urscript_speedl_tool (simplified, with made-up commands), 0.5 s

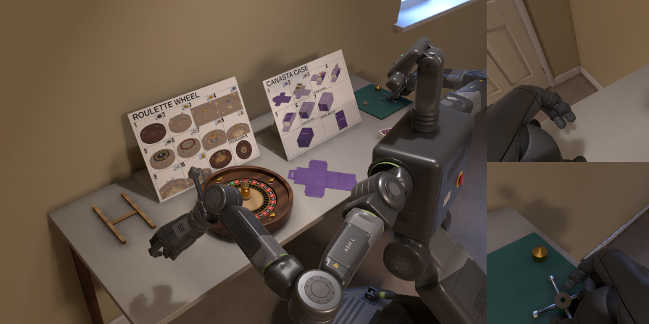R 647 1019 1832, -42 89 18, 39 0 92, 21, tips 15 22 124, 15 72 125, 6 44 75, -10 40 66, -21 39 60. L -179 896 841, -21 92 34, 85 0 53, 44, tips 15 -17 124, 24 -76 125, 6 -76 125, -10 -40 66, -21 -38 59. Base. Camera 1824, 0 60 80, 100 -1 0

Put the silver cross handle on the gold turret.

right: speedl(in_tool([-0.001, 0.000, 0.001, 0.00, 0.00, 0.00]), a=5)
right: rq_move(218)
right: set_thumb([-0.001, 0.008, 0.000])
right: set_index([-0.002, -0.010, 0.000])
right: set_middle([0.000, 0.000, 0.000])
right: set_ring([0.000, 0.000, 0.000])
right: set_little([0.000, 0.000, 0.000])
left: speedl(in_tool([0.000, 0.000, 0.000, 0.00, 0.00, 0.00]), a=5)
left: rq_move(139)
left: set_thumb([0.000, 0.000, 0.000])
left: set_index([0.000, 0.000, 0.000])
left: set_middle([0.000, 0.000, 0.000])
left: set_ring([0.000, 0.000, 0.000])
left: set_little([0.000, 0.000, 0.000])
set_base([0.000, 0.000, 0.000])
